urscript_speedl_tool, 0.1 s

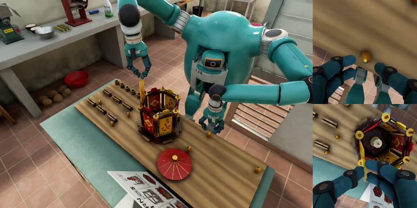R -76 426 618, 8 100 -2, 98 -8 -18, 0, tips 0 -8 145, 12 8 146, -12 8 146. L 253 696 528, 7 100 -1, -95 7 29, 29, tips 0 24 145, 12 -22 146, -12 -22 147. Base. Camera 776, -2 70 71, 100 2 0

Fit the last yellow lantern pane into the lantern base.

speedl(in_tool([0.004, -0.031, 0.230, 0.00, 0.00, 0.00]), a=5) # right
rq_move(255) # right
set_thumb([0.000, 0.000, 0.000]) # right
set_index([0.000, 0.000, 0.000]) # right
set_middle([0.000, 0.000, 0.000]) # right
speedl(in_tool([0.000, 0.000, 0.000, 0.00, 0.00, 0.00]), a=5) # left
rq_move(196) # left
set_thumb([0.000, 0.000, 0.000]) # left
set_index([0.000, 0.000, 0.000]) # left
set_middle([0.000, 0.000, 0.000]) # left
set_base([0.000, 0.000, 0.00])
